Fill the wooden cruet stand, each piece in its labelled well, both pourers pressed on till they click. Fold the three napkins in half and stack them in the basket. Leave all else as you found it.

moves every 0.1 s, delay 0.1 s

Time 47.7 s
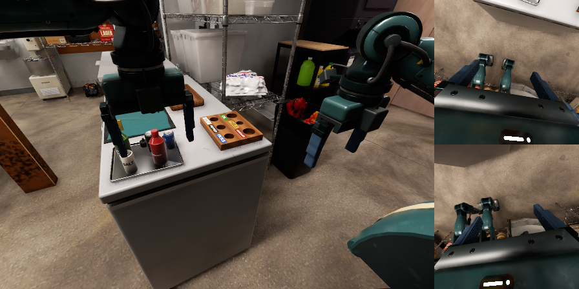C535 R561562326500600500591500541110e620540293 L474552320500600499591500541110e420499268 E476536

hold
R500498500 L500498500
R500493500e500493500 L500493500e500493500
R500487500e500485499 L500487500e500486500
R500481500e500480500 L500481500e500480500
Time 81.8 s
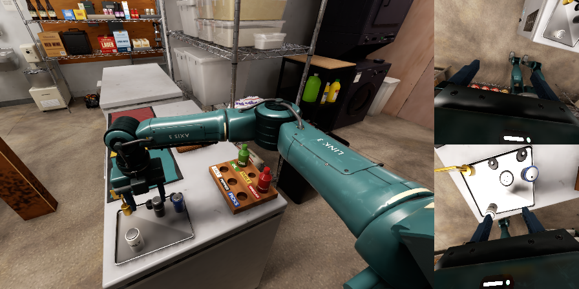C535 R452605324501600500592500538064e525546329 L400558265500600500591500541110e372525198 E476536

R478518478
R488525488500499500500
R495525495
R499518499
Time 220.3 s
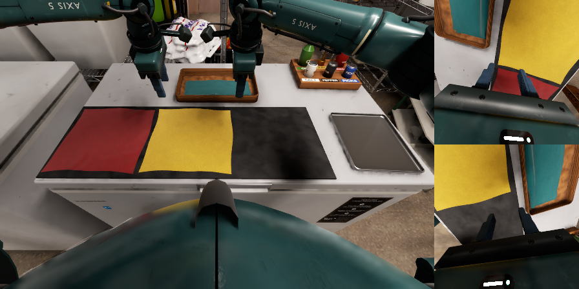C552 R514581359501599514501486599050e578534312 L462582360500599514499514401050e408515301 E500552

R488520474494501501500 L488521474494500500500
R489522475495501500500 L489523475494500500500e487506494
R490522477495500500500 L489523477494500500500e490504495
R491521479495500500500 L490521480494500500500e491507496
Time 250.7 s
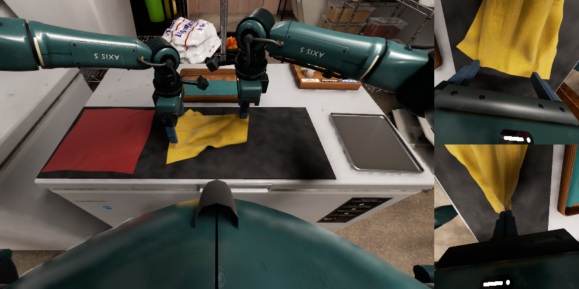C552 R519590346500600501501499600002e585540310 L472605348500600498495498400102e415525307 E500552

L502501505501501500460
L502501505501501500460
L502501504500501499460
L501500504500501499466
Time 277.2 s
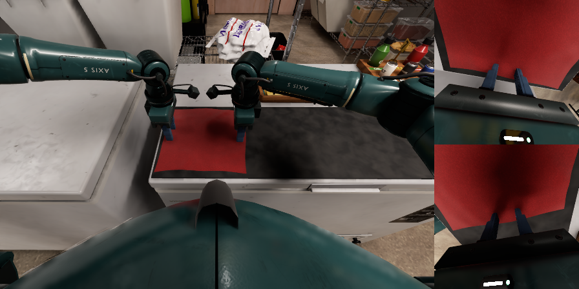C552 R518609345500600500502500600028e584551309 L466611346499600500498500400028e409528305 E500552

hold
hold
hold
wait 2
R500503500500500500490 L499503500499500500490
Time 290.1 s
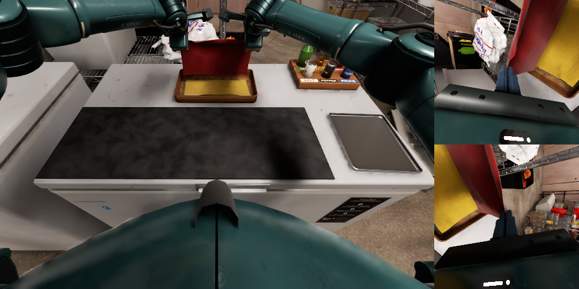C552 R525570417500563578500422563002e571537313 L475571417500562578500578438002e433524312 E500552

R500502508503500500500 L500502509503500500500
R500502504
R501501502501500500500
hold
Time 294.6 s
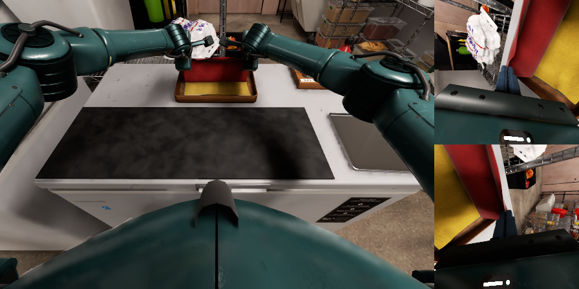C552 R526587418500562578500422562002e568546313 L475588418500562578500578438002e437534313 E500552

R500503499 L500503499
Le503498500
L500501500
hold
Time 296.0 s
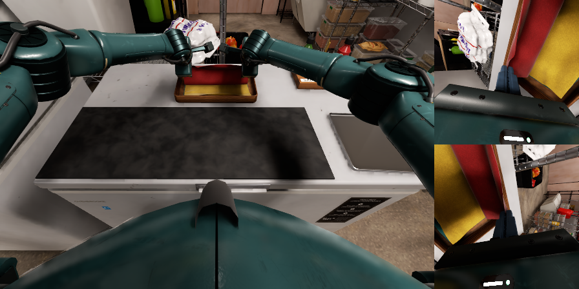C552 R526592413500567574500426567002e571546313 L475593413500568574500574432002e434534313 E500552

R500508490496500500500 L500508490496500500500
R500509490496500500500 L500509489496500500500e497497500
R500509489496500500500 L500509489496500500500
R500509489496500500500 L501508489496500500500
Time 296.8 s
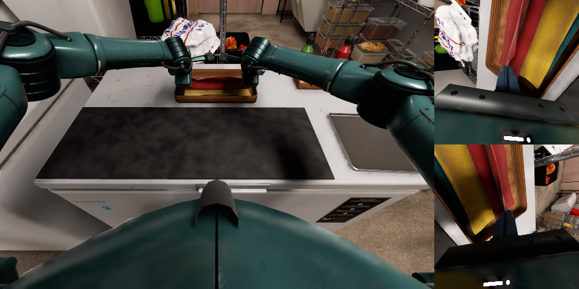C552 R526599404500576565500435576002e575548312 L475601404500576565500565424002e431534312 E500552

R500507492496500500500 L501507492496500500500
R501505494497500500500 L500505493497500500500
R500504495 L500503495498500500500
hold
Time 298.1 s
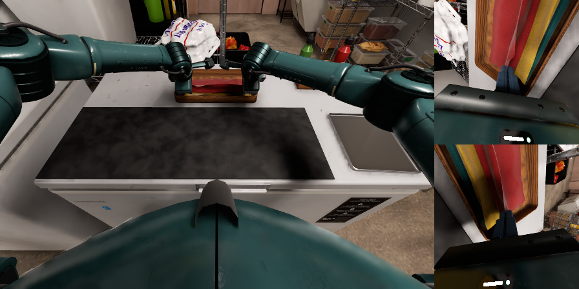C552 R526602399500579562500438579002e578549311 L475604398500579561500561421002e429533312 E500552

R500501496 L500501496
R501501497 L500501497
hold
hold
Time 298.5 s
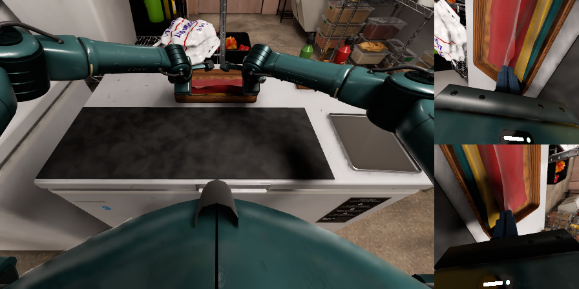C552 R526602397500579562500438579002e579549310 L475604397500579561500561421002e428533312 E500552

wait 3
R500500497 L500501498
R500500495 L500501496
R500500494 L499500494
R500500495 L499499495
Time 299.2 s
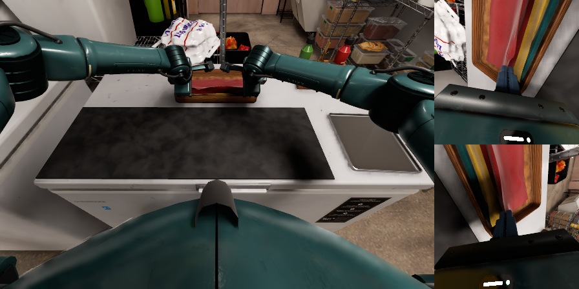C552 R526602396500579562500438579002e580549310 L475604396500579561500561421002e427532311 E500552

R500500496 L500500496
R500500497 L500501497500499500500
R500500498500501500500
L500500499
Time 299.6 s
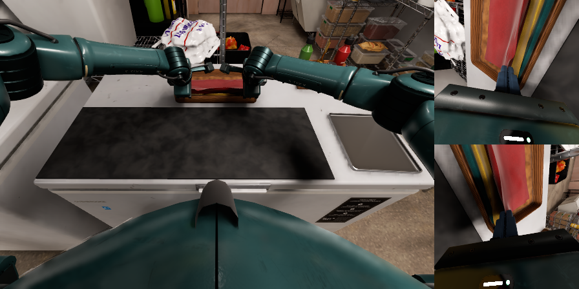C552 R526602394500579562500438579002e581549310 L475604394500579561500561421002e426532311 E500552

hold
hold
R500500500500500500512 L500500500500500500512
hold
hold
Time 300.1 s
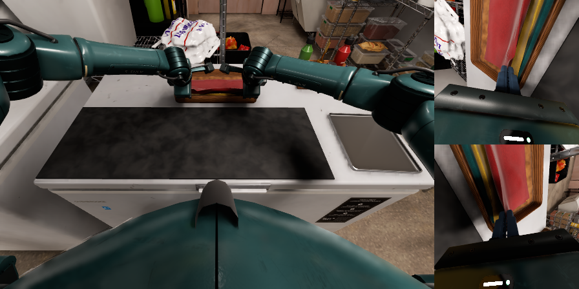C552 R526602394500579562500438579013e581549310 L475604394500579561501561421008e426532311 E500552

hold
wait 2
R500498498 L500497498
R500495496499500500500 L500494496
R501491494 L500491494e496490498
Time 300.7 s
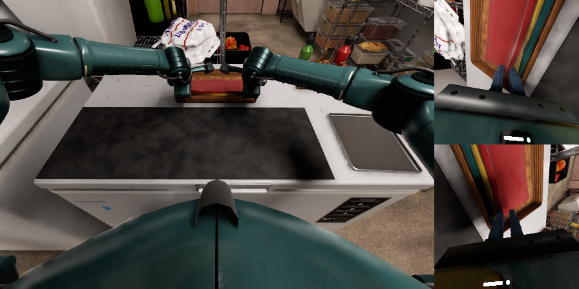C552 R526602394500579562500438579014e582549310 L475603394500579561500561421014e425531311 E500552

R501489492499499500500 L501490492
R500489492 L501489492499501501500
R500488493499500500500 L500488492
R500489493498500500500 L500488492498500500500
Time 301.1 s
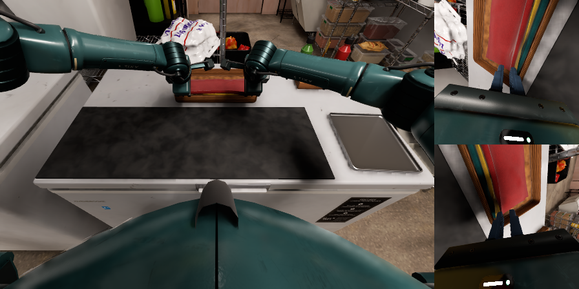C552 R526597391500580561500439580014e585546309 L475599391500579561499561421014e423527310 E500552

R500488493497500500500e502489501 L501488493497500500500
R500488494496500500500 L501488494496500500500
R500488494496500500500 L500488494496500500500
R500488494497500500500 L500487494496500500500
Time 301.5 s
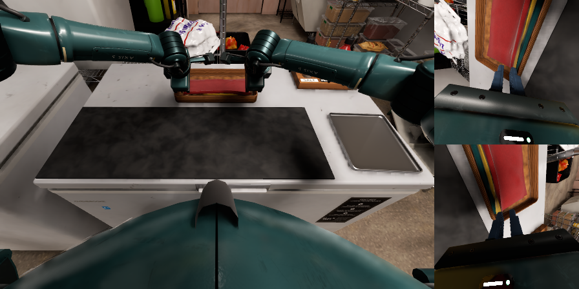C552 R527592388500582557500443582014e585542309 L475594388500582557500557418014e422523309 E500552

R500487494497500500500 L501487493497500500500
R500487494497500500500 L501488493497500500500
R500488494496500500500 L500488494497500500500
R501489494497500500500 L500489495497500500500
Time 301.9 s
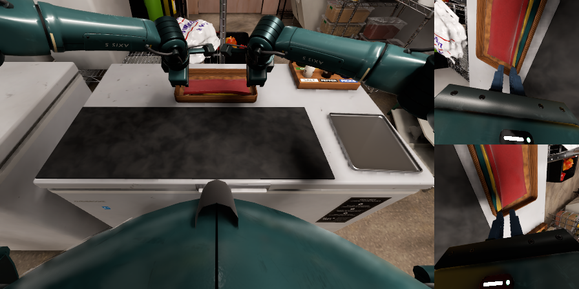C552 R527587385500585553499447585014e586540309 L476588385500584554500554416014e421520308 E500552

R500491495497500500500 L500490496497500500500
R500493497 L500493497
R499494498 L500495498499500500500
R500497499499500500500 L500498498499500500500
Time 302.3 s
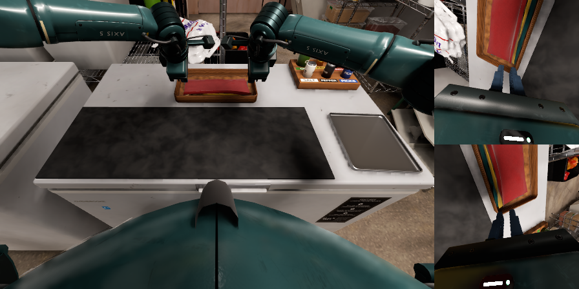C552 R527583383500586550499450586014e586538309 L476585383500586551499551414014e420519308 E500552

L500499499
hold
hold
R502497494499500500540 L498496494499500500540
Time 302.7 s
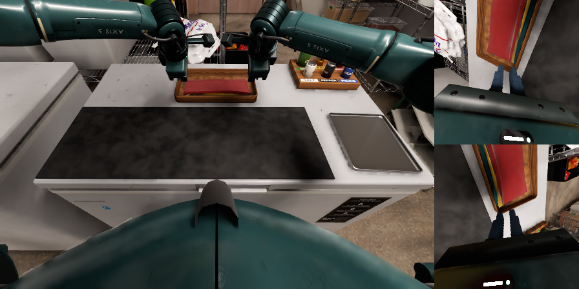C552 R527583383500587550499450587014e586538309 L476584383500586550499550414014e420519308 E500552

R503493487498500500540 L496493487498500500540e493490495
R505488480497500500540 L495488480497500500540
R506486476496500500540 L493485476496500500540
R507485474495500501540 L492484474495500500540
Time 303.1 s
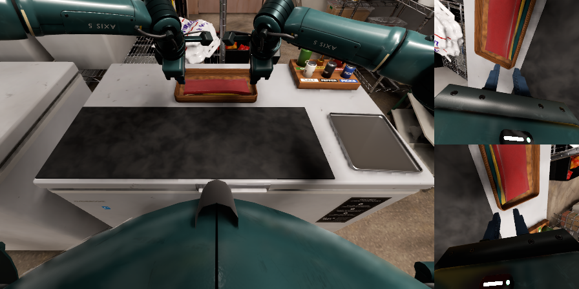C552 R529579377500588547499453588037e591536307 L474580377500588547500547412038e416514305 E500552

R507485474495500501540 L492485474495500500540
R507486473495500500540 L493485473495500500540
R506485473495500500540 L493484473495499500540
R506485474495500500540 L493484474494499500540
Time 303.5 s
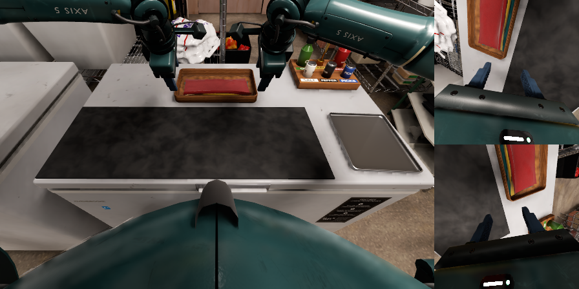C552 R532573366500591541499459591073e597533304 L471574366500591541500541409074e409510300 E500552

R507485474495500500532e511490493 L493485474494500500500
R507485474495501500500e510488493 L493485473495500500500
R507485474495501500500 L492484473495500500500
R506485473495500500500 L492484473495500500500
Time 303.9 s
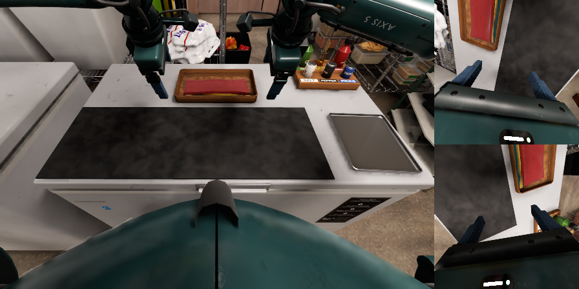C552 R535567355500594535500465594109e601529301 L468567354500594535500535406109e403506295 E500552

R507485474495500500500 L492485474495500500500
R506487476496500500500 L493486476496500500500
R505489480496500500500 L494488479496500500500e492492489
R503491485 L496491485496500500500
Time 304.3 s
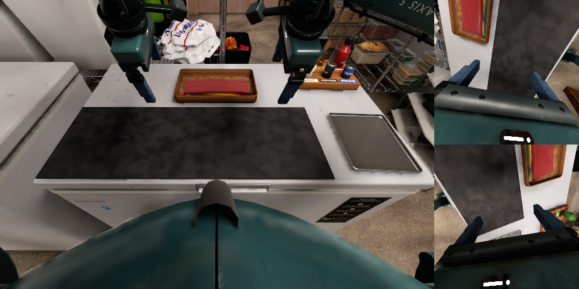C552 R537561344500596529500471596110e605526299 L464561344500596529500529404109e399503290 E500552

R503494489498500500500 L497494490
R502497494 L499498494
R501499498499500500500 L500499498
hold
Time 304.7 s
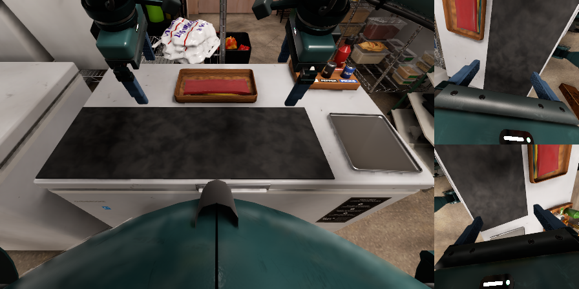C552 R538558340500596527500473596110e606526298 L463559340500597526500526403109e398503289 E500552

hold
hold
hold
hold
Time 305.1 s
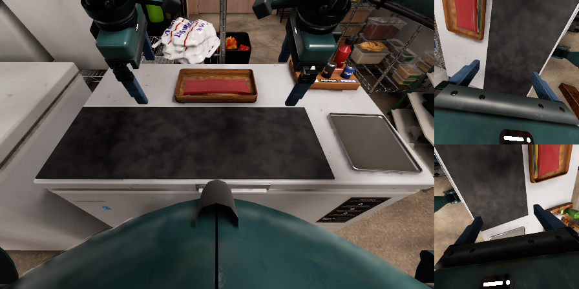C552 R538558340500597526500474597110e606526298 L463559340500597526500526403109e398502289 E500552

hold
hold
hold
hold
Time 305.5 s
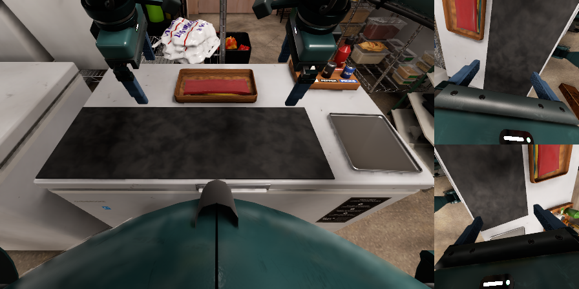C552 R538559340500597526500474597110e606526298 L463559340500597526500526403109e398502289 E500552

hold
hold
hold
hold
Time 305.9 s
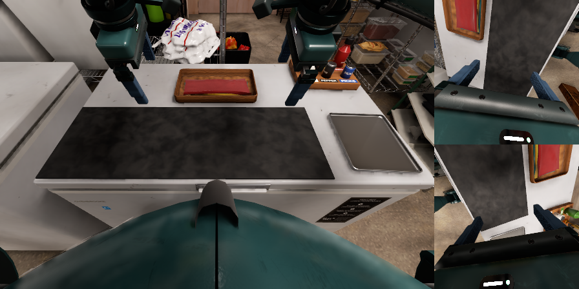C552 R538559340500597526500474597110e606526298 L463559340500597526500526403109e398502289 E500552

done
